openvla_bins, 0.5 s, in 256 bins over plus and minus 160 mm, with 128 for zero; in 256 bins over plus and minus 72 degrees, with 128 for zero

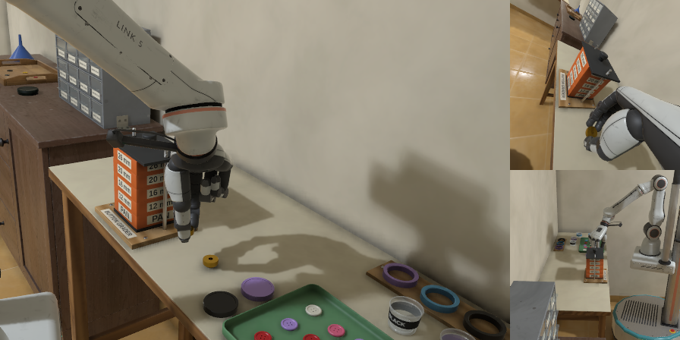R -127 99 897, -7 92 39, -3 -39 92, 20, tips 21 43 177, 35 83 179, 9 85 178, -14 58 81, -31 58 73. Base. Camera 1331, 9 -92 -38

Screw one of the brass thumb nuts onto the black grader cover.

151 54 133 142 146 131 9 128 128 128 128 128 128 128 128 128 128 130 127 128 129 128 128 128 128
